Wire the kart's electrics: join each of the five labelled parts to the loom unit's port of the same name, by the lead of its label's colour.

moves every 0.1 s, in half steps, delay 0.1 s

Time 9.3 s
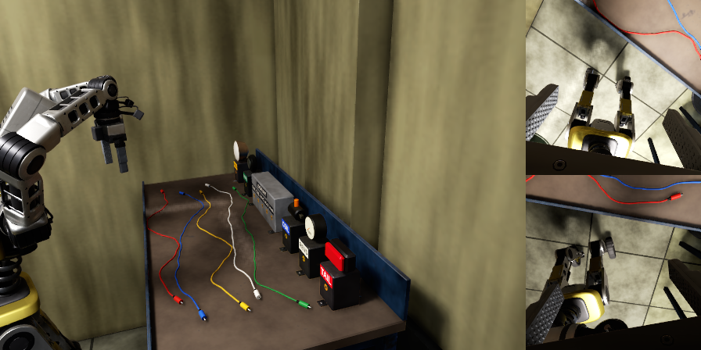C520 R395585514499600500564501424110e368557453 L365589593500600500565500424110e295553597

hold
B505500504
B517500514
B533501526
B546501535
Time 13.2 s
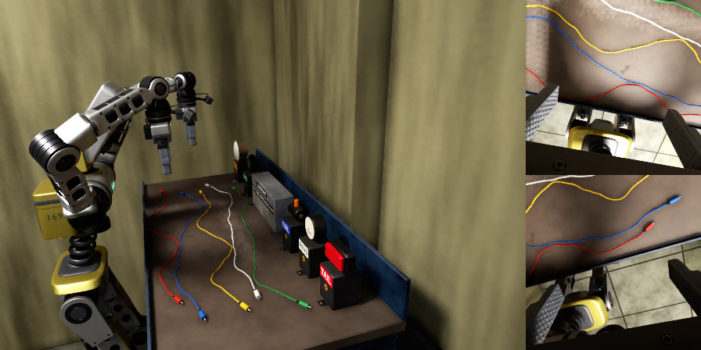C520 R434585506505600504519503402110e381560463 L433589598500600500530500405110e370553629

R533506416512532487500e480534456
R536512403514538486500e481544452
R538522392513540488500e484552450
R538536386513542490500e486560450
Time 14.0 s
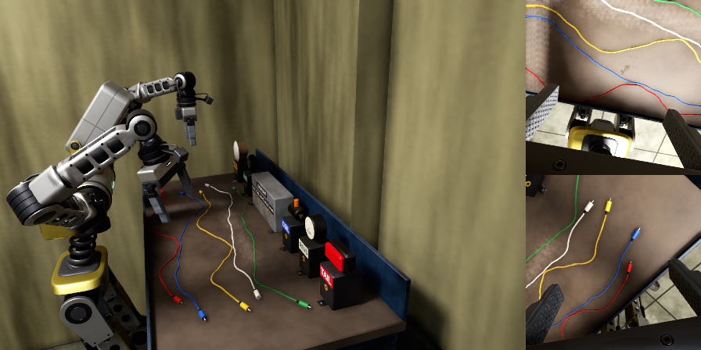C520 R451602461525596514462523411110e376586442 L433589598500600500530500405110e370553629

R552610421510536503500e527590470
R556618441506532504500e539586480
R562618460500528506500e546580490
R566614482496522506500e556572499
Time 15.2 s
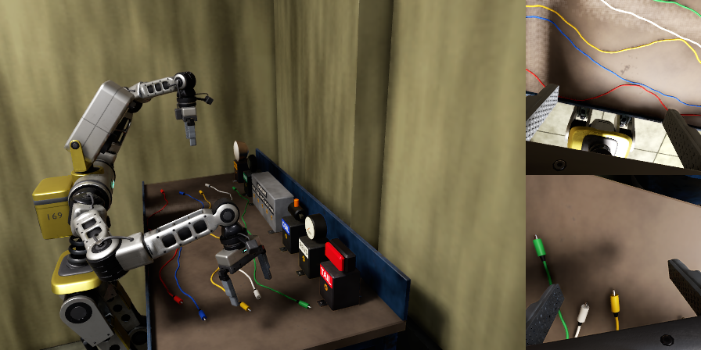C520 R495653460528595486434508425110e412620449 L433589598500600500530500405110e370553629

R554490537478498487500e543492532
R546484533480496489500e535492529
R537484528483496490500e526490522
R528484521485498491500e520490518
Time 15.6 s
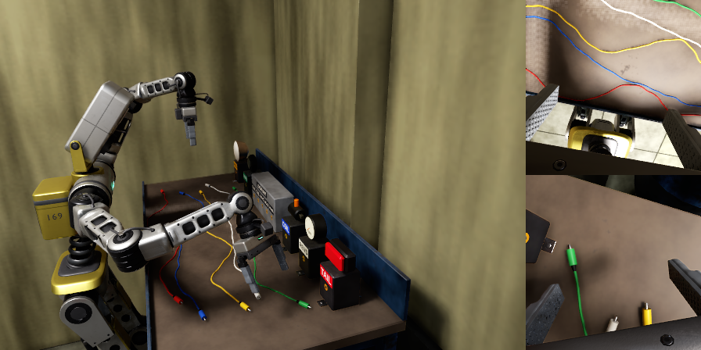C520 R505651467536589472436502423110e420618455 L433589598500600500530500405110e370553629

R519486514491498493500e513494512
R510494509e509498507
R505498502497500499500e503498503
hold
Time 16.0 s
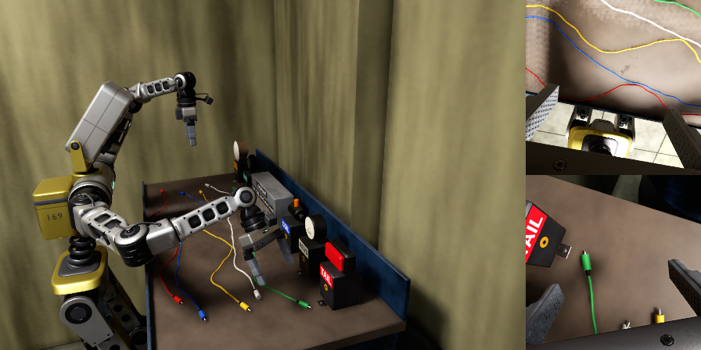C520 R508649469539587468437500422110e422617458 L433589598500600500530500405110e370553629

hold
hold
R500502500502500499460 L504508509500494500460
R503504501502500499460 L506516521499486498460e500506522
R505506502500500500460 L510532541499476496460e499512541
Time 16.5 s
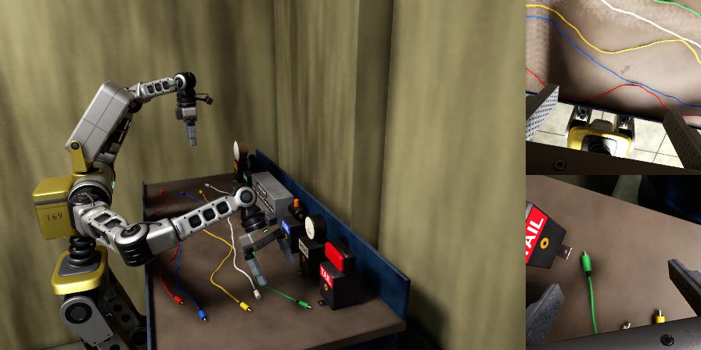C520 R508649469539587469437500422083e422617457 L434590599500600500533500406110e370553631

R509510505500500500460 L515546559497468497500e499518556
R511514506500500500470 L521556573497464497500e503524566
R513516506 L524562581499462496460e505532571
R514516503 L524566585500462496460e501534566
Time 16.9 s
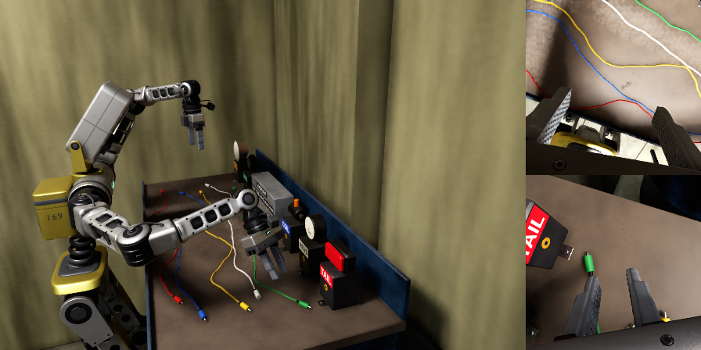C520 R510651470539587469437500422028e424618459 L437600613503600498555497417061e371558645

R514514503 L524568585500464496467e500540565
R512514504 L524566585500464494500e504546563
R513516506 L526566586500462494500e502546558
R512516504 L524566587500462496500e503546551
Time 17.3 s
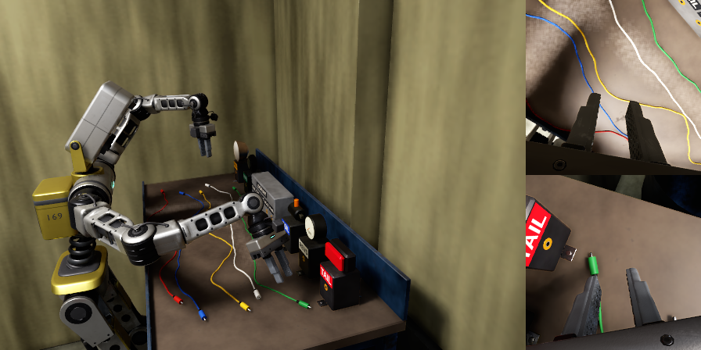C520 R513655471539587469437500422028e426619461 L442615632507600499576494435028e371568658

R512514504 L524566585500464496500e503546544
R514514503 L524566587500464496500e504548542
R515516505 L524566587500462496500e504548537
R513516506 L524566587502462495500e505544528
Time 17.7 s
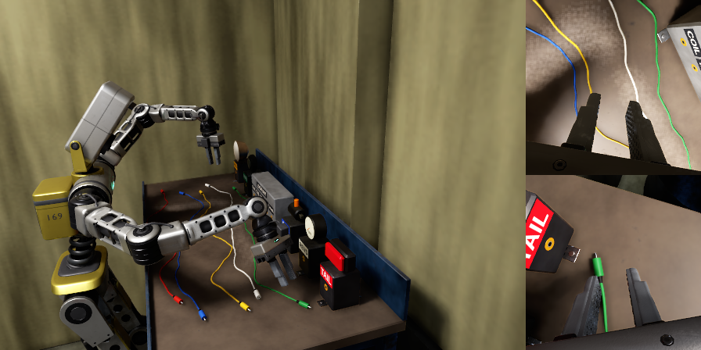C520 R516658472539587469437501422028e428620464 L448630651510599502591492459028e372578667

R512516504 L524566587502464495500e509550527
R512514502 L523566588502464495500e511548522
R513514506 L523566588502462495500
R513516506 L524566587505462496500e519546510
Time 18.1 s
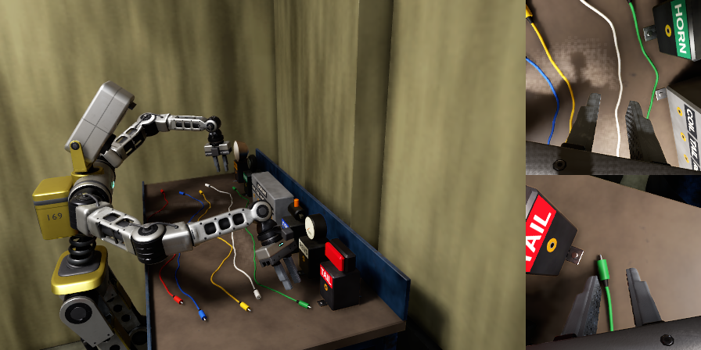C520 R519662473539587469437500422028e430621467 L453645670512599506598489486028e374588672

R514516503 L524566585505462496500e525552507
R512514504 L521564580503462497500
R510512503 L518558572503464497500
R510510503 L517548558505464496500
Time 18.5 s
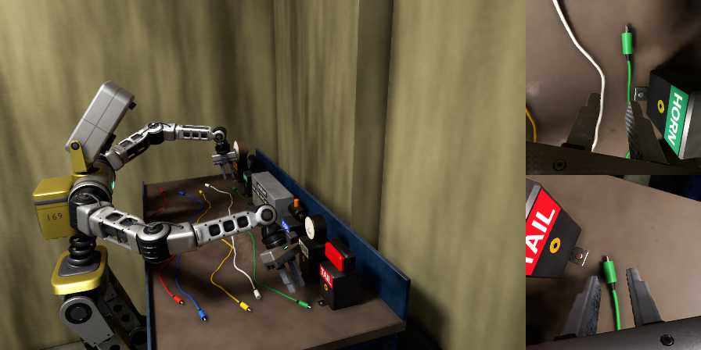C520 R521665474539587469437500422028e431622469 L457659688512599512598486515028e380599672

R508508503 L511538543505466496500
R505506502 L508526529503474497500
L505516517503482497500
L503506507502490499500
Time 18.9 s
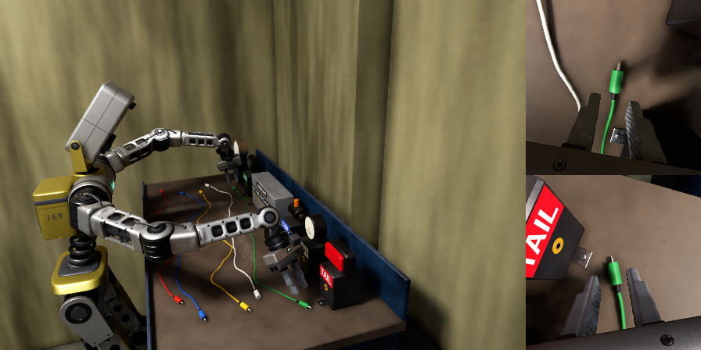C520 R523666474539587469437500422028e432622471 L459666697511598517592484536028e384604670

hold
hold
R504514499 L501512502500500500492
R507530497501502502500 L500526506
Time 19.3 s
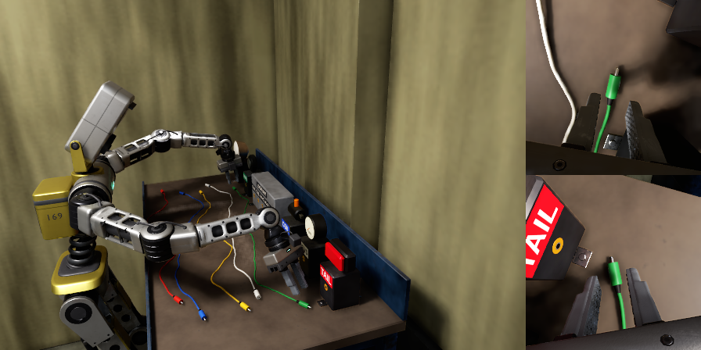C520 R523666474539587469437501422028e432623471 L460667698510598518591483539025e385605669

R509540496 L502538510
R507540495 L502540510500498500500
R505532496 L500530506
R505522496 L501518504
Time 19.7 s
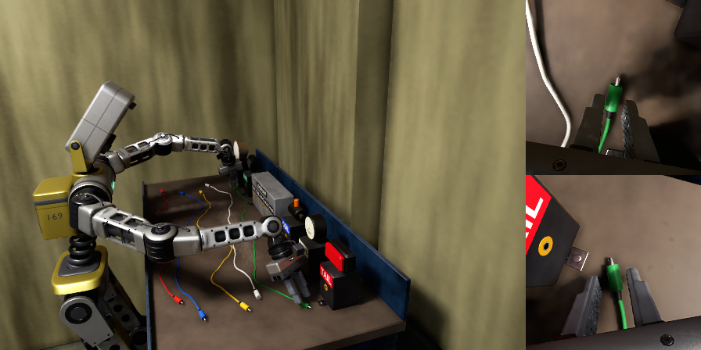C520 R525675473538587469436500423028e434626474 L460675700510598518590484540020e386609669

R501512497 L500510504
hold
R500500500
L500500500
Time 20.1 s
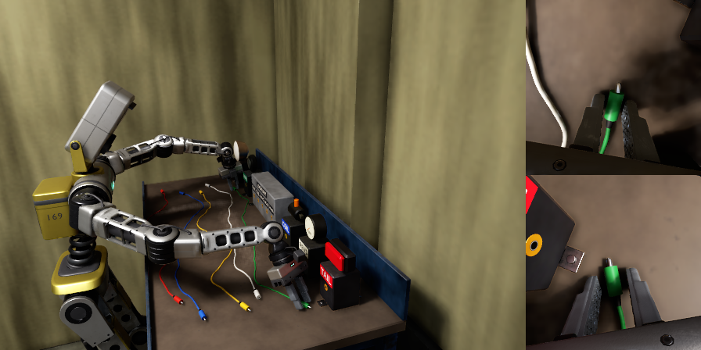C520 R525677473538587469436500423028e434626474 L460677700510598518590483540020e387610669

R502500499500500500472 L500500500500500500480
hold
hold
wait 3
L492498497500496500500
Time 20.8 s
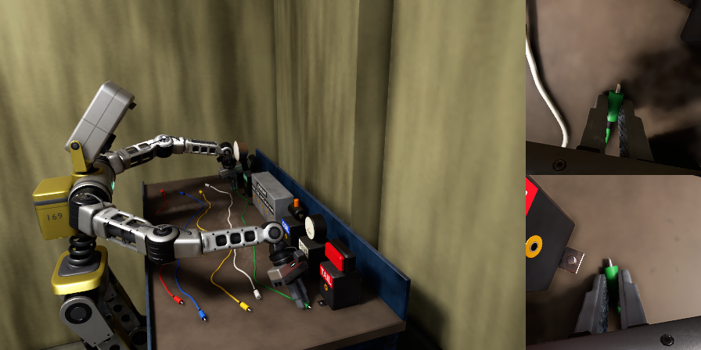C520 R525677473538587469436500423012e434626474 L460677700510598518590483540013e387610669

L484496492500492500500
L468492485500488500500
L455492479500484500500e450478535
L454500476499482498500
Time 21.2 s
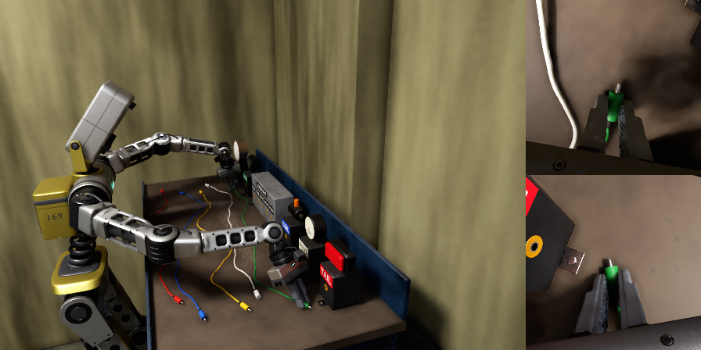C520 R525677473538587469436500423012e434626474 L455676698509598519587483546013e379606674

L459506478500482500500
L470508484498486501500e474500517
R500500500 L481508490499490503515e483510511
L490508497
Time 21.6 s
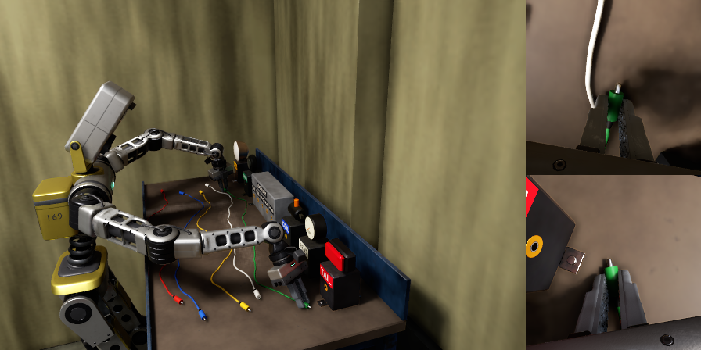C520 R525677473538587469436500423012e434626474 L447676694508598520581482556015e373605679

hold
hold
L496508501
L496494501
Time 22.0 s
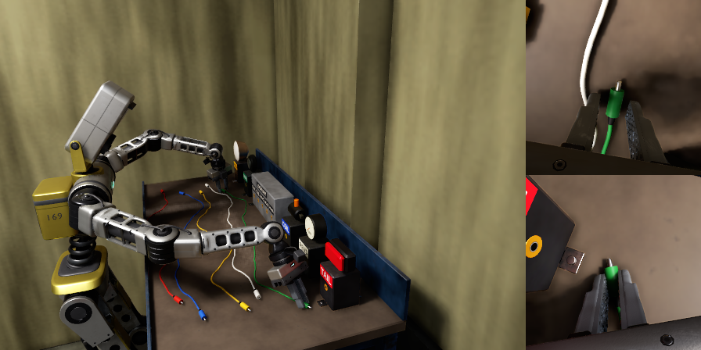C520 R525677473538587469436500423012e434626474 L447676694507598520580483557028e373605679

L498480501
L502474499506500510500
L505476496512498523500
L506482493514498529500
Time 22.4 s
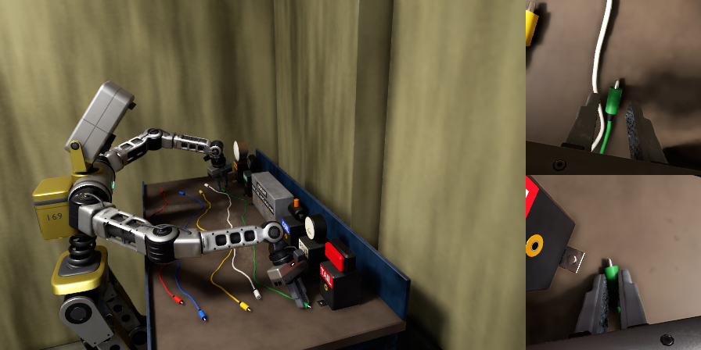C520 R525677473538587469436500423012e434626474 L447671693498597524581488557028e377603675

L504482494514498529500
L503480497516498528500
L502480495514498524500
L502488495509498516500
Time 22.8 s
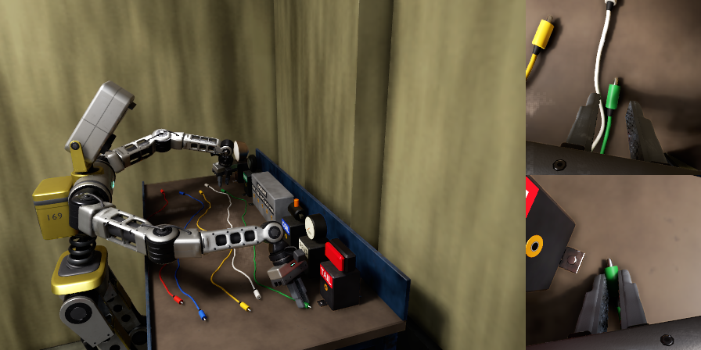C520 R525677473538587469436500423012e434626474 L447667692478592533582498558028e389604665

hold
hold
hold
L492524518500496500492
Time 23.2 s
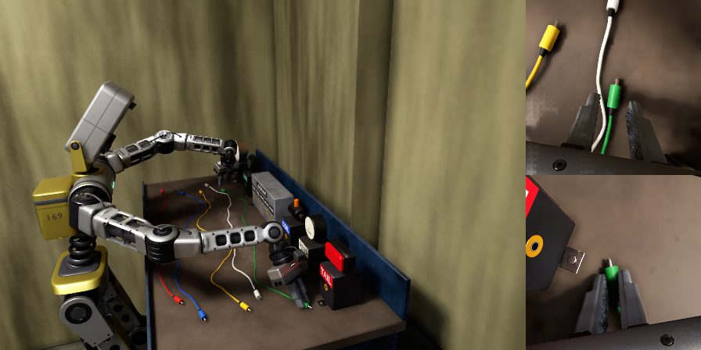C520 R525677473538587469436500423012e434626474 L448666692476591535582500558028e390604664

L482544535500494500500
L480546536
L486534523500498500500
L493524509
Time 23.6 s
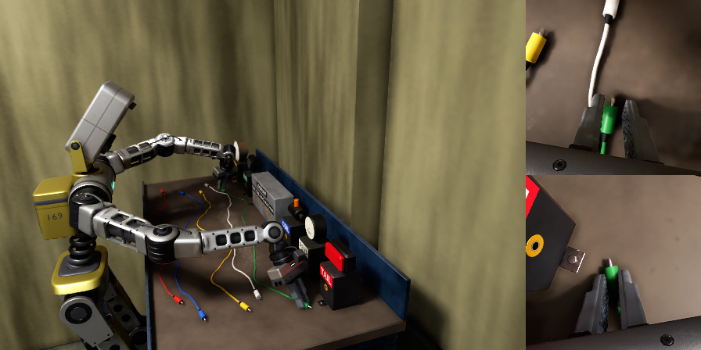C520 R525677473538587469436500423012e434626474 L444675698474591534580500561020e389609666

L501514497e497516503
L510506487e507514495
L513502480
L513500480
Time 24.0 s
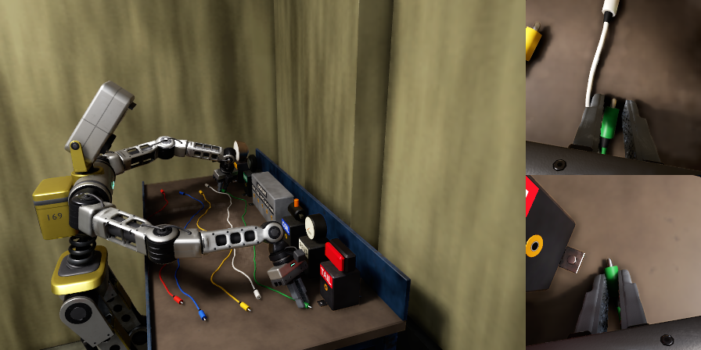C520 R525677473538587469436500423012e434626474 L445677696474590534580500561020e390611665

L509500485
hold
hold
L500500500500500500480
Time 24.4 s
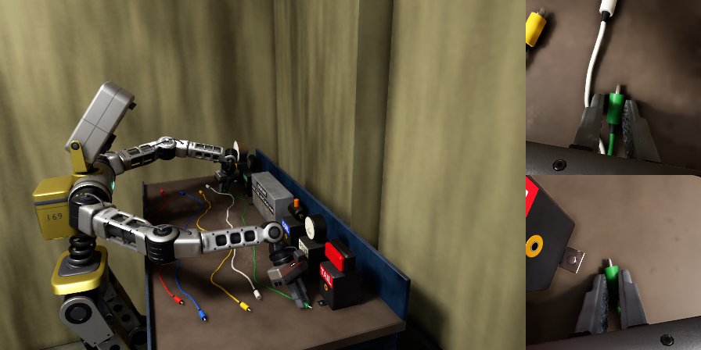C520 R525677473538587469436500423012e434626474 L446677695474591534579500561020e391611664

hold
hold
hold
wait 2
R499492503 L500498500
